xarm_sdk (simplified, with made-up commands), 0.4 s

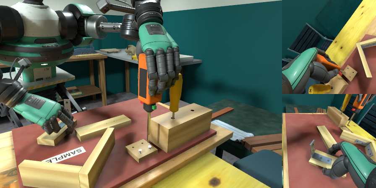R 378 -141 33, -17 34 -93, 89 45 0, 43, tips 15 18 124, 23 77 126, 6 77 125, -10 40 62, -21 39 55. L 645 -60 193, -1 2 -100, -76 64 2, 32, tips 29 -26 123, 19 -77 125, 3 -71 125, -12 -65 121, -28 -71 109. Base. Camera 862 -392 312, -55 76 -33, 81 59 0
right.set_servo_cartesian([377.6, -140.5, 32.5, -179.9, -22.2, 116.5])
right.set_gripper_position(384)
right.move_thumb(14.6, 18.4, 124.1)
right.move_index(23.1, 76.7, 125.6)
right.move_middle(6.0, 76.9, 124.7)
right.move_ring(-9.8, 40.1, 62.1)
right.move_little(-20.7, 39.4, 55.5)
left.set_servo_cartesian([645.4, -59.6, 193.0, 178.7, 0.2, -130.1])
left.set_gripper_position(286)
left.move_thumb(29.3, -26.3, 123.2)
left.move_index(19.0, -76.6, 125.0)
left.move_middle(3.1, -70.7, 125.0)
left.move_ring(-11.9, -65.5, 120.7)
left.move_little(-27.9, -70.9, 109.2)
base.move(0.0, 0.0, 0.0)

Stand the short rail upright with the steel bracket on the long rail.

right.set_servo_cartesian([400.1, -131.4, 73.2, -189.3, -18.3, 122.4])
right.set_gripper_position(251)
right.move_thumb(19.5, 62.1, 107.2)
right.move_index(21.5, 52.0, 119.1)
right.move_middle(5.5, 53.9, 116.7)
right.move_ring(-9.7, 40.1, 58.6)
right.move_little(-21.2, 40.6, 52.2)
left.set_servo_cartesian([645.1, -59.5, 194.4, 178.8, 0.2, -130.1])
left.set_gripper_position(154)
left.move_thumb(26.7, -66.6, 103.9)
left.move_index(20.8, -52.8, 119.1)
left.move_middle(4.1, -57.5, 120.1)
left.move_ring(-12.8, -67.6, 121.6)
left.move_little(-27.8, -70.7, 109.1)
base.move(0.0, 0.1, 0.0)
